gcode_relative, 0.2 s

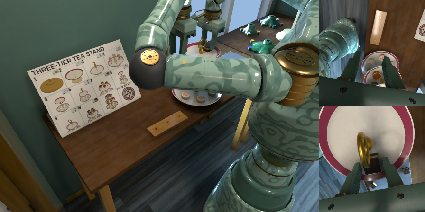R 439 -95 277, -1 0 -100, 98 -20 -1, 40. L 398 193 374, 0 0 -100, 97 -26 0, 41. Base. Camera 4 751 752, 48 -57 -67, -76 -65 0

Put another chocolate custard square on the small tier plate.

T1 G91 G1 X-4.3 Y-6.8 Z17.1
